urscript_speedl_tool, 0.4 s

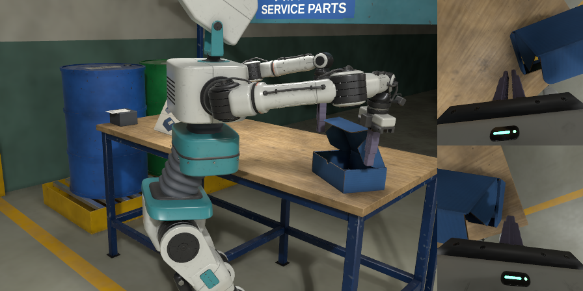R 483 418 1358, -3 99 11, 25 11 -96, 0. L 399 385 1680, 1 100 -8, 5 -8 -100, 10. Base. Camera 542, 0 26 96, 100 -1 0

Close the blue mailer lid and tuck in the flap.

speedl(in_tool([0.000, 0.000, 0.000, 0.00, 0.00, 0.00]), a=5) # right
rq_move(249) # right
speedl(in_tool([-0.003, 0.009, -0.114, 0.11, -0.02, 0.70]), a=5) # left
rq_move(198) # left
set_base([0.000, 0.000, 0.000])
